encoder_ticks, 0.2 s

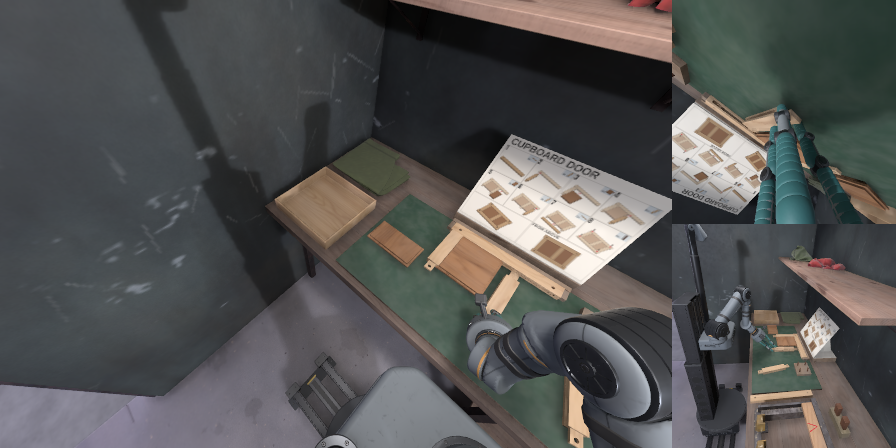R joints 78 -132 49 133 67 -52 105, 452 64 858, 69 -1 -73, -73 -1 -69, 31. Torso joints 768. Base. Camera -8 221 1594, 43 43 -80, 71 -71 0
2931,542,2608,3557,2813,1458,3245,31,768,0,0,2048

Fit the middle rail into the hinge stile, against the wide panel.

2876,562,2597,3562,2850,1463,3237,19,764,0,0,2048
